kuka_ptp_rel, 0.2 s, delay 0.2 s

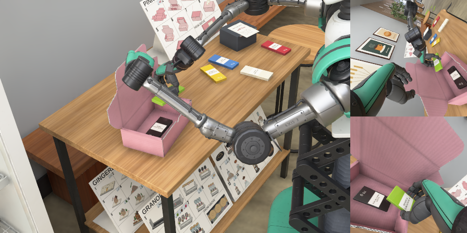R joints 99 14 -98 80 53 -82 93, 609 -2 112, -1 0 -100, 93 -36 -1, 44, tips 15 17 124, 21 77 125, 4 75 125, -12 74 122, -27 73 109. L joints 66 28 -11 75 86 -89 -83, 639 189 291, 51 -34 -79, 15 94 -31, 22, tips 15 -28 124, 21 -65 125, 4 -65 125, -12 -67 122, -28 -68 109. Torso joints 207. Base. Camera 213 1254 1040, 22 -75 -62, -97 -24 -6

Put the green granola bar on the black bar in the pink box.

R: PTP_REL {A1 -0.12, A2 -5.19, A3 0.23, A4 -6.55, A5 0.71, A6 2.58, A7 -4.16}
R: GRIP(29.3)
L: PTP_REL {A1 0.48, A2 -0.07, A3 -0.09, A4 -0.20, A5 -0.05, A6 -0.10, A7 0.14}
L: GRIP(22.3)
SET_torso({t1 -2.0})
